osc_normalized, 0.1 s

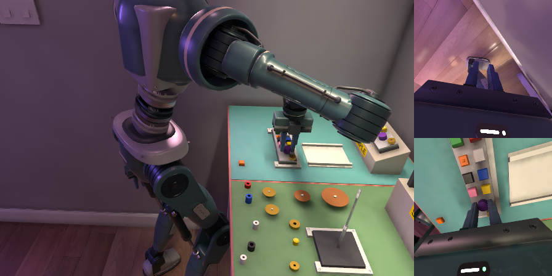R 310 -235 846, 0 0 -100, 82 -58 0, 22. L -7 320 404, -3 -1 -100, 100 1 -3, 21. Base. Camera -357 -784 1454, 45 69 -57, 84 -54 1

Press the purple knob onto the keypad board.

[0.000, 0.000, -0.008, 0.000, 0.000, 0.000, 0.81, 0.000, 0.000, 0.000, 0.000, 0.000, 0.000, 0.63, 0.000, 0.000, 0.000]
